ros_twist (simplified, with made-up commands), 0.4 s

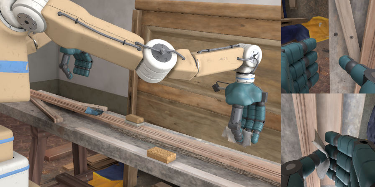R 611 -632 104, 4 -5 -100, 100 -1 4, 0, tips 0 -16 181, 43 4 184, 14 4 184, -14 4 184, -43 4 184. L 691 310 154, 17 0 -99, -99 0 -17, 46, tips 0 37 180, 43 -34 183, 14 -34 183, -14 -34 183, -43 -34 183. Camera -546 -1123 505, 76 61 -23, 64 -77 6

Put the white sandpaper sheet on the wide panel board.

right_twist: {linear: {x: 0.026, y: 0.008, z: -0.072}, angular: {x: -0.01, y: 0.03, z: -0.02}}
right_gripper: {position: 0.000}
right_thumb: {thumb_x: 0.000, thumb_y: 0.000, thumb_z: 0.000}
right_index: {index_x: 0.000, index_y: 0.000, index_z: 0.000}
right_middle: {middle_x: 0.000, middle_y: 0.000, middle_z: 0.000}
right_ring: {ring_x: 0.000, ring_y: 0.000, ring_z: 0.000}
right_little: {little_x: 0.000, little_y: 0.000, little_z: 0.000}
left_twist: {linear: {x: 0.000, y: 0.000, z: 0.000}, angular: {x: 0.00, y: 0.00, z: 0.00}}
left_gripper: {position: 0.046}
left_thumb: {thumb_x: 0.000, thumb_y: 0.000, thumb_z: 0.000}
left_index: {index_x: 0.000, index_y: 0.000, index_z: 0.000}
left_middle: {middle_x: 0.000, middle_y: 0.000, middle_z: 0.000}
left_ring: {ring_x: 0.000, ring_y: 0.000, ring_z: 0.000}
left_little: {little_x: 0.000, little_y: 0.000, little_z: 0.000}
